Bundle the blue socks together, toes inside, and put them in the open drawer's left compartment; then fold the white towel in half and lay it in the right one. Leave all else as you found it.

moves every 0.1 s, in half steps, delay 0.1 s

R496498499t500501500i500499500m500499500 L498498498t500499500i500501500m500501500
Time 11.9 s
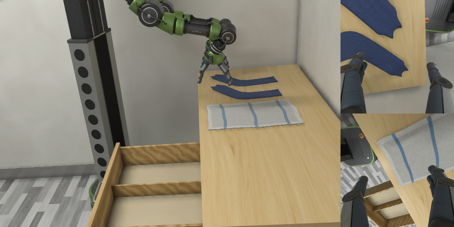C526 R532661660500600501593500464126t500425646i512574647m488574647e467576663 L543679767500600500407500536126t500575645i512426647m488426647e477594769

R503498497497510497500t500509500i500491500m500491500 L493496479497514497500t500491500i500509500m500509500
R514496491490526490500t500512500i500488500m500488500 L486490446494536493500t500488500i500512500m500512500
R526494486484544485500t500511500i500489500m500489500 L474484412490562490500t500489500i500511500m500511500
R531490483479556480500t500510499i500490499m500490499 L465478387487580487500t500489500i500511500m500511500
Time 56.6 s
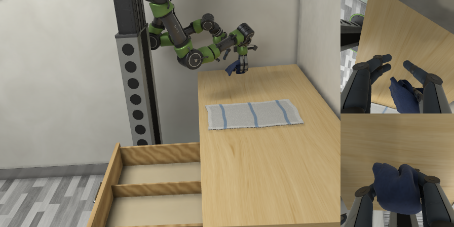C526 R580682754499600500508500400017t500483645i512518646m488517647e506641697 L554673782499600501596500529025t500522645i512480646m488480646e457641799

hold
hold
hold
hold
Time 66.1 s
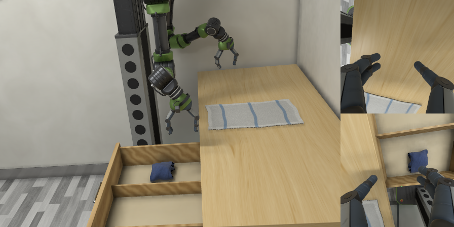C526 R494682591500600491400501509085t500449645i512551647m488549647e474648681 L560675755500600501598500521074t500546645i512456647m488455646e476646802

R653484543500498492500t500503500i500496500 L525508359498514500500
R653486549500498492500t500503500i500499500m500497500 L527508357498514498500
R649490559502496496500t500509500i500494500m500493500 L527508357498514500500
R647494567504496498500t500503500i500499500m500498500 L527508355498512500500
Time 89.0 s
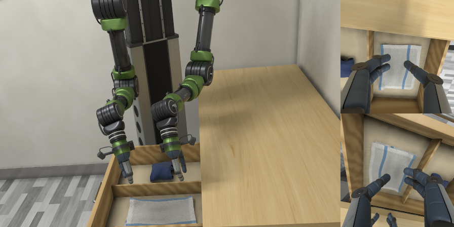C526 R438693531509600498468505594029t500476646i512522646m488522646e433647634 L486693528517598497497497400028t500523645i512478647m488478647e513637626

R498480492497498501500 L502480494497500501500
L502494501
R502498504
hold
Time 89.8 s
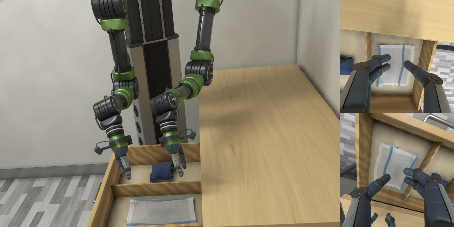C526 R438687528509599496466507594029t500476646i512522646m488522646e433648632 L486687526517598494497495400028t500523645i512478647m488478647e513636625

hold
hold
hold
hold
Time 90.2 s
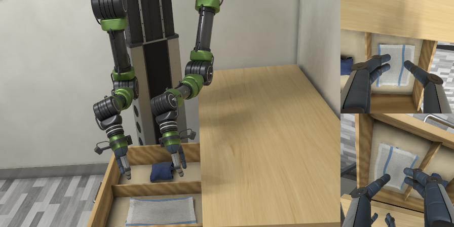C526 R438687528509599496466507594029t500476646i512522646m488522646e433648632 L486687526517598494497495400028t500523645i512478647m488478647e513636625

hold
hold
hold
hold
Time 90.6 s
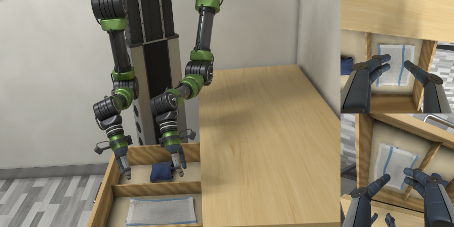C526 R438687528509599496466507594029t500476646i512522646m488522646e433648632 L486687526517598494497495400028t500523645i512478647m488478647e513636625

done
